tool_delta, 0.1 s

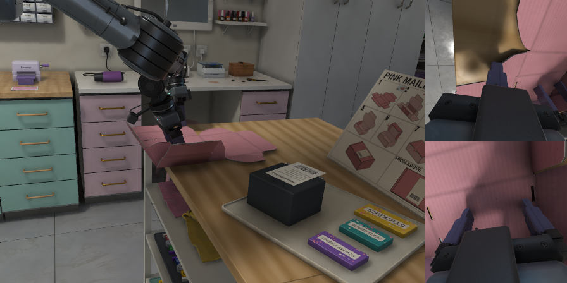R -77 397 1047, 32 94 13, 38 0 -93, 93. L -82 393 1274, 21 92 -32, 34 -38 -86, 0. Base. Camera 1276, 2 33 94, 100 -6 0

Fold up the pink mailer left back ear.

R494500509499500500501 L498510498481502501500 B500500500
